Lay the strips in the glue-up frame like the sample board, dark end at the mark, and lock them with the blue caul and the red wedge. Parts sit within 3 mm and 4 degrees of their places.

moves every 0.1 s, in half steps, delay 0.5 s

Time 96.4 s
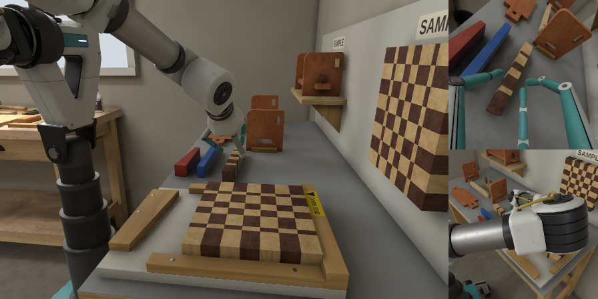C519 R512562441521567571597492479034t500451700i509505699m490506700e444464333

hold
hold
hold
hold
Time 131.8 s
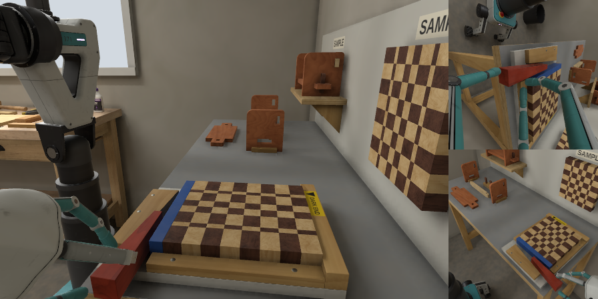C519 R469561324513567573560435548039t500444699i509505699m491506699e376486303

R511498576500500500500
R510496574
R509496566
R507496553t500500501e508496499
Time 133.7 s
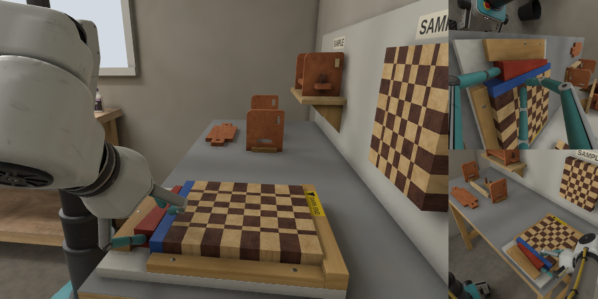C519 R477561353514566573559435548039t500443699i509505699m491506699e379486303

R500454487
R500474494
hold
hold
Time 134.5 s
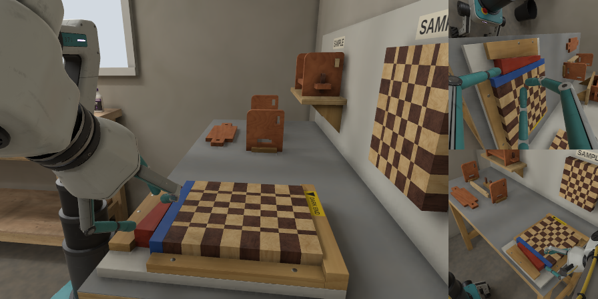C519 R476551346514567573566438543039t500444700i509505699m491506699e376485303

R522466496512552547500t500488500i518510500m482511500e510486501
R522468496512552550500t500484500i515509500m485509500
R522468496512554550500t500484500i515509500m485508500
R520470496511552549500t500488499i512507499m488507499
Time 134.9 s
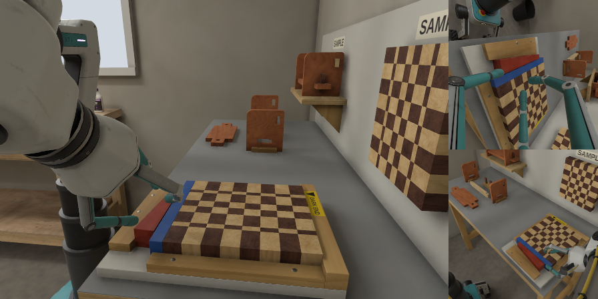C519 R477549346515566573575444535057t500459700i528516700m472516700e376484303

R518472497509548545500
R514476499507538535500m497502500
R510482501506526524500t500499500
R504490501504514511500
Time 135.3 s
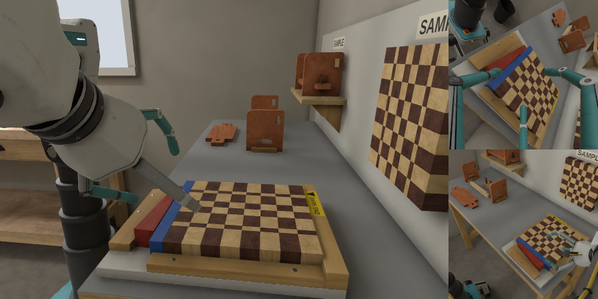C519 R482543344519566573595469504105t500440700i551529700m449529700e378482303

R500494503502506504500
hold
hold
hold
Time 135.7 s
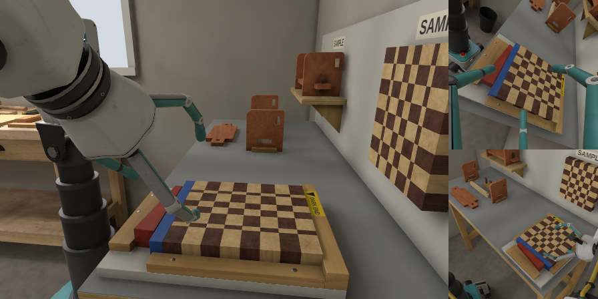C519 R485540343521567571597492478120t500434699i558533699m442534700e379480303

hold
hold
hold
hold
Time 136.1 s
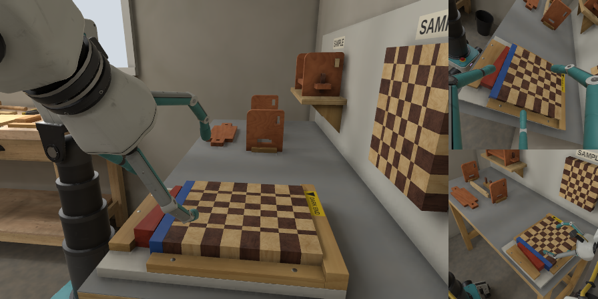C519 R486539343522567571597494476120t500433699i558533699m442534700e379480303

hold
hold
hold
hold
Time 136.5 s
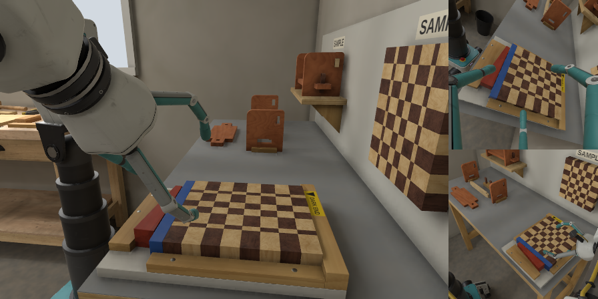C519 R486539343522567571597494476120t500433699i558533699m442534700e379480303

hold
hold
hold
hold
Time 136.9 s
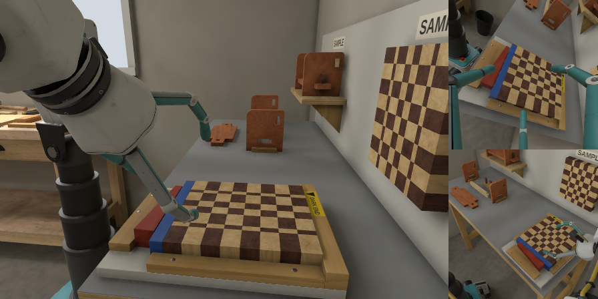C519 R486539343522567571597494476120t500433699i558533699m442534700e379480303

done
